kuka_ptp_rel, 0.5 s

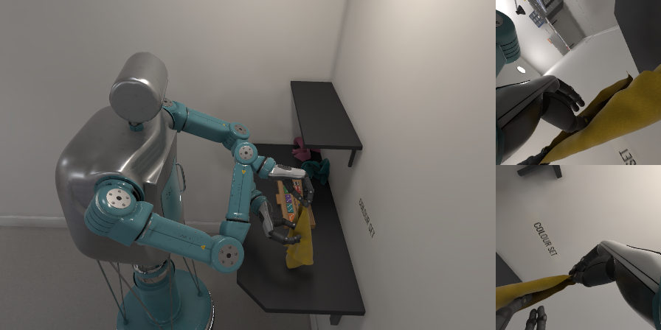R joints 63 4 -52 110 -20 -114 27, 553 -88 327, 42 -45 -79, 89 5 45, 0, tips 14 47 124, 22 51 126, 3 50 127. L joints 71 17 -94 99 -31 -33 10, 543 -116 214, 97 -25 -9, 25 97 0, 23, tips 15 -28 125, 21 -66 126, 4 -65 125. Torso joints 309. Base. Camera 384 -734 961, 0 79 -61, 100 2 3

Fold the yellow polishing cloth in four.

R: GRIP(0.4)
L: PTP_REL {A1 -5.13, A2 -0.96, A3 1.56, A4 -3.98, A5 -6.43, A6 2.62, A7 1.90}
L: GRIP(23.0)
